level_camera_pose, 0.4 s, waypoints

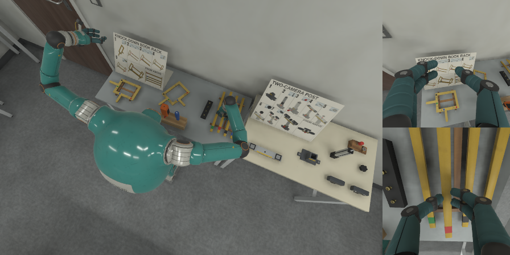R 236 1243 518, 0 100 1, 94 0 -33, 11, tips 0 -13 144, 12 15 146, -12 15 146. L -479 802 799, 47 57 67, 82 0 -57, 33, tips 0 26 145, 12 -24 147, -12 -24 147. Base. Camera 1295, 1 94 33, 100 -1 0
R559811380500600501594500467011t500500500i500500500m500500500 L380701450547557567582500443033t500500500i500500500m500500500 B500500500

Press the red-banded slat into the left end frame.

R547803377495598519597509477000t500530481i500473487m500473487 L380701450547557567582500443034
